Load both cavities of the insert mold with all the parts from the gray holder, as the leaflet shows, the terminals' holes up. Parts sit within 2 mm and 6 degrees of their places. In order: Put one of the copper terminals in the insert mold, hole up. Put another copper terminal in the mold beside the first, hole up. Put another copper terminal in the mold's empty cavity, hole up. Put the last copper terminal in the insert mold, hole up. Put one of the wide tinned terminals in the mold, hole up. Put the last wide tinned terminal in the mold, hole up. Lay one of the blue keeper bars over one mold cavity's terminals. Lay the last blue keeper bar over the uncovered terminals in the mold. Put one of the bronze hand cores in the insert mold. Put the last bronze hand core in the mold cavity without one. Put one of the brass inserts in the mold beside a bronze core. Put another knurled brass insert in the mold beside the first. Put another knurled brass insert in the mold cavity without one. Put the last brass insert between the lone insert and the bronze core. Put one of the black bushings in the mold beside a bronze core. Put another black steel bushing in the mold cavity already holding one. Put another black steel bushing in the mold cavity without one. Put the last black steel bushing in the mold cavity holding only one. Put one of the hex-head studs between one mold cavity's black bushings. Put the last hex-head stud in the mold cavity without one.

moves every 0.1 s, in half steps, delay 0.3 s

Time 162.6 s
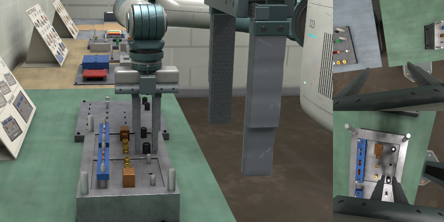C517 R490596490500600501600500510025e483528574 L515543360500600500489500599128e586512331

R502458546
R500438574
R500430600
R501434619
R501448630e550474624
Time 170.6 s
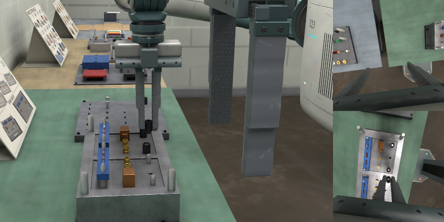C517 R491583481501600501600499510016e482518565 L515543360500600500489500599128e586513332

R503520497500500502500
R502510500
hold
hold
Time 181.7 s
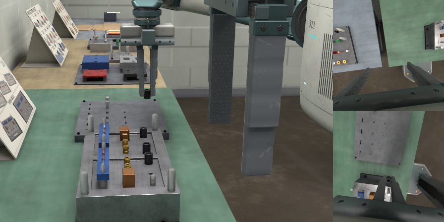C517 R489580536500600501600499510016e503520619 L515543360500600500489500599128e586513332

R508498356e436484358
R510498357
R510500357
R510500357
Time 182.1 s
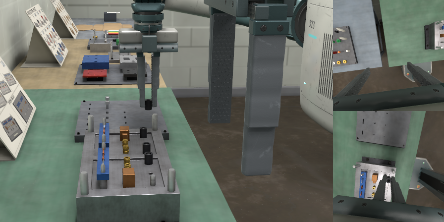C517 R491580513501600501600499510016e490518597 L515543360500600500489500599128e586513331

R508498356
R508498356
R508498356
R510500359
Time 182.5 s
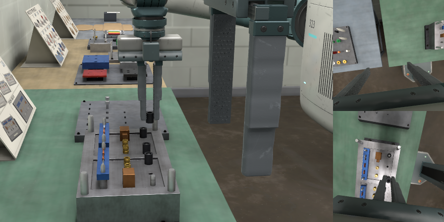C517 R492580489501600501600499510016e484517573 L515543360500600500489500599128e586513331

R510506367
R509516379
R508530403
R504542429
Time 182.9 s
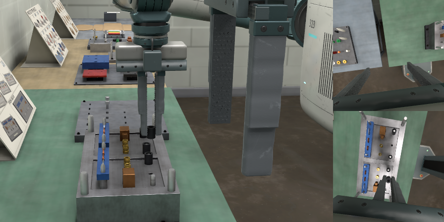C517 R493580465501600501600499510016e482516549 L515543360500600500489500599128e586513331

R503544460
R502536482e502516482
R501522496e500510490
hold
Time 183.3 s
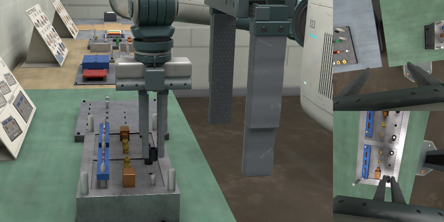C517 R494586452501600501600499510016e483520536 L515543360500600500489500599128e586512332

hold
hold
hold
hold
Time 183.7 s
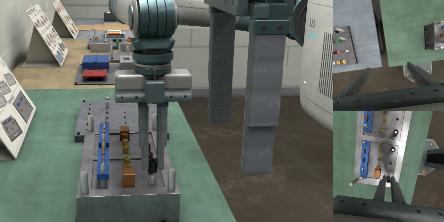C517 R494589451500600500600500510016e483521535 L515542360500600500489500599128e586512331

hold
hold
R503498505
hold
R503498505
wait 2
R502500502
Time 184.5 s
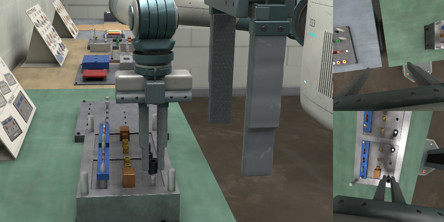C517 R494589451500600500600500510016e483521535 L515543360500600500489500599128e586512331

R502502502
R502508502
R502512502
R502520502
R502524502
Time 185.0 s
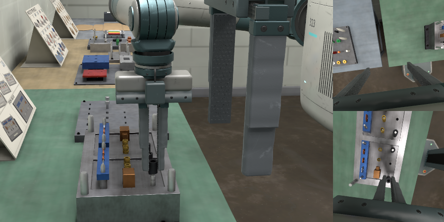C517 R494590451500600500600500510016e483521535 L515543360500600500489500599128e586512331

R502526502
R502522502
R502514502
hold
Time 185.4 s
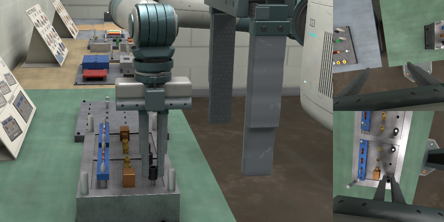C517 R494594451500600500600500510016e483524535 L515543360500600500489500599128e586512331

hold
hold
R502498502500500502510
R502498502500500502509
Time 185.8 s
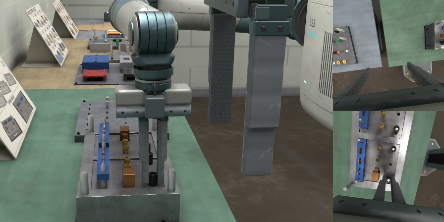C517 R494596451500600500600500510016e483525535 L515543360500600500489500599128e586512331

hold
hold
R503496503
R503484503
R501468504
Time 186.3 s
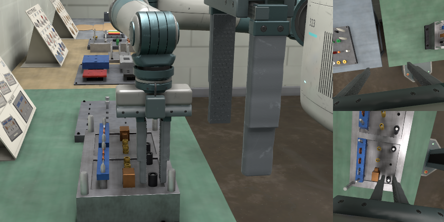C517 R494596451500600500600500510025e483525535 L515543360500600500489500599128e586512331

R499454514500498500500
R495450532
R487458565500494500500
R478472597500492500500
R474484623500488498500
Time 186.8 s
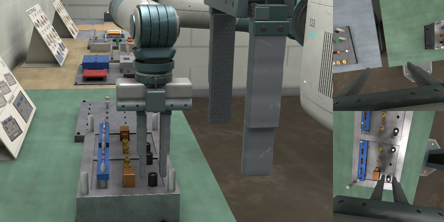C517 R494591452500600500599500510025e483521537 L515543360500600500489500599128e586512331

R471492637500486498500
R471496643500486498500
R470500647500486500500
R470500647500486500500
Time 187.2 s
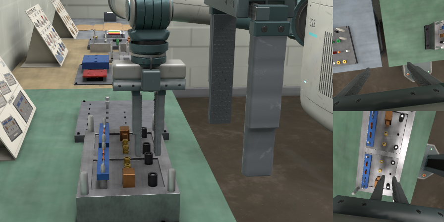C517 R490587467500600500599500515025e482520555 L515543360500600500489500599128e586512331

R469500647502488500500
R469498647502488500500e536504638
R468498649502486498500e543502633
R470498649502486498500
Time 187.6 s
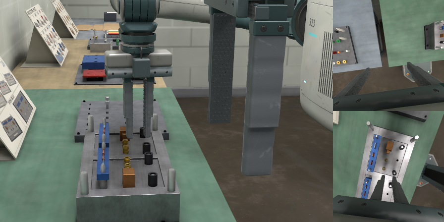C517 R484587491500600499597501523025e484522579 L515543360500600500489500599128e586512331

R470498649500486498500
R469498647500486500500
R469500647500486500500
R469500647502486500500
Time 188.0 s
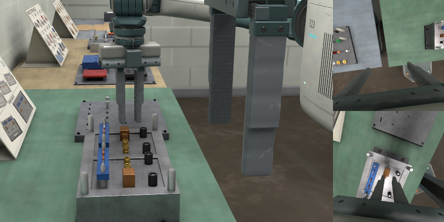C517 R479586514500600500595500531025e492523601 L515543360500600500489500599128e586513331

R469498647502488500500e573506601
R469498647502488500500e575502593
R468498649502486500500
R470498647502486500500
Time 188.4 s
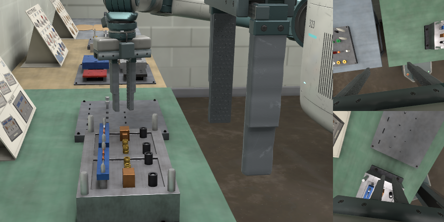C517 R473587538500600499592500538025e503525620 L515543360500600500489500599128e586513331

R469498647502486500500
R469500647500486500500
R469500647500486500500
R469504647500488500500
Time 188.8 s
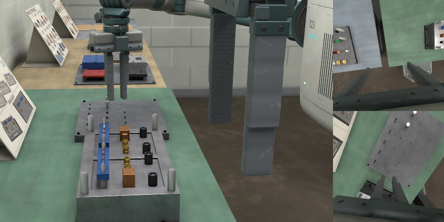C517 R468586562500600500589500545025e516526634 L515543360500600500489500599128e586513331

R469510645502488502500e553506539
R470524639502488502500e550504534
R475540628502488500500e537508525
R479556602502490500500e529518519
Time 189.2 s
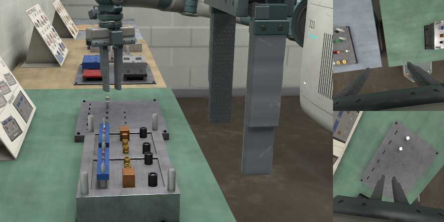C517 R462587585501600499586500552025e527528643 L515542360500600500489500599128e586513331

R485566576502492500500
R492560545
R497544524
R500524508
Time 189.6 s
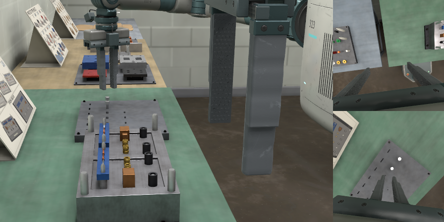C517 R457594605501600499582500557025e532530646 L515542360500600500489500599128e586513331

hold
hold
R502500500
hold
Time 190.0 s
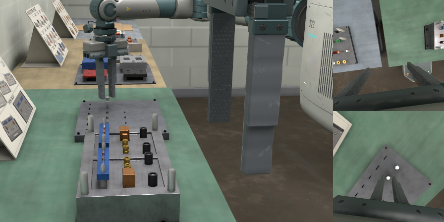C517 R456601609501600500581500559025e533532647 L515542360500600500489500599128e586513331

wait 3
R500498498
R501498496
hold
R502498498
hold
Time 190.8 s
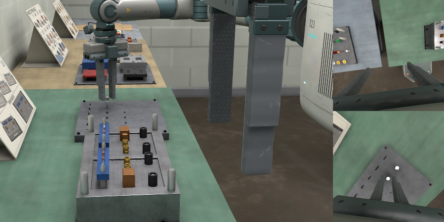C517 R456601609500600500581500558025e533532647 L515542360500600500489500599128e586513331

hold
R502510500500502502500
R502522500
R502526500500502500500
R502524500
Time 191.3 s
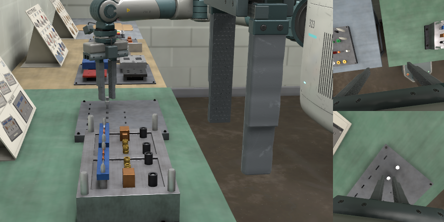C517 R456601609500600500581500558025e533532647 L515542360500600500489500599128e586513331

R502516500
hold
hold
hold
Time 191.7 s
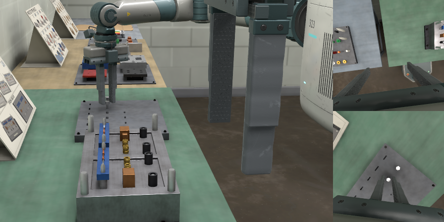C517 R456606609500600500582500558025e533533647 L515542360500600500489500599128e586513331

R502498500500500500475
hold
hold
hold
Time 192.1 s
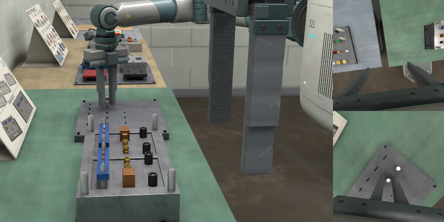C517 R457606609500600500582500558023e533533647 L515542360500600500489500599128e586513331

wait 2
R502482500
R502464500
R503434497
R506412491
R511402470
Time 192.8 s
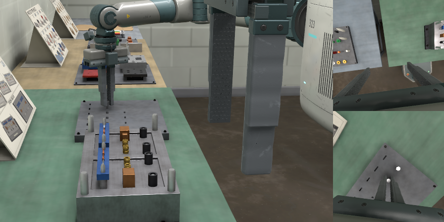C517 R456605609500600500582500558012e533533647 L515542360500600500489500599128e586513331

R519406443
R528426412500500500500e477472484
R536444387
R542466370
